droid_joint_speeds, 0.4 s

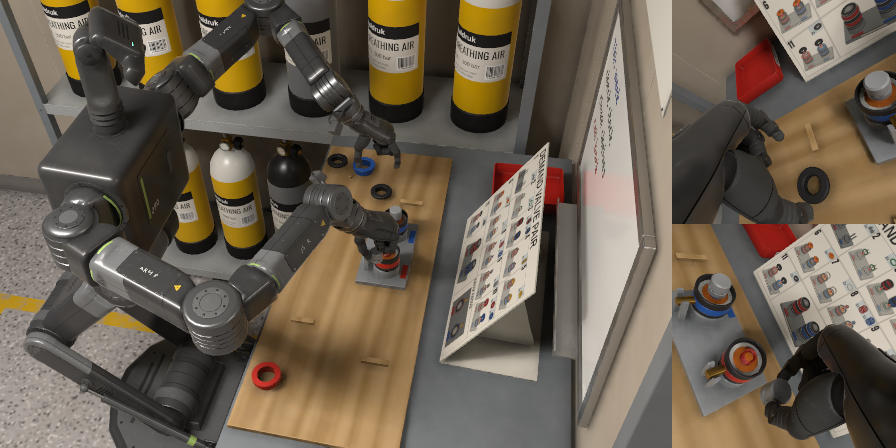R joints 90 24 -84 94 66 -65 38, 534 13 959, 0 0 -100, 81 59 -1, 12, tips 15 27 124, 15 65 126, 6 43 69, -9 41 61, -22 40 55. L joints 123 64 -125 119 61 -61 72, 485 297 954, 0 0 -100, -99 -14 0, 49, tips 15 -3 124, 15 -90 126, 7 -44 74, -10 -41 66, -21 -39 60. Torso joints 269. Base. Camera 735 -979 2049, -19 68 -70, 97 23 -5

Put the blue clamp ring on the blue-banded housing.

[-0.01, -0.33, -0.03, -0.30, -0.06, 0.02, 0.04, 1.00, 0.000, 0.000, 0.000, 0.000, 0.000, 0.000, 0.000, 0.000, 0.000, 0.000, 0.000, 0.000, 0.000, 0.000, 0.000, -0.11, 0.23, 0.11, 0.14, -0.20, -0.45, 0.50, 0.49, 0.000, 0.000, 0.000, 0.000, 0.000, 0.000, 0.000, 0.000, 0.000, 0.000, 0.000, 0.000, 0.000, 0.000, 0.000, -0.004, 0.000, 0.000, 0.000]
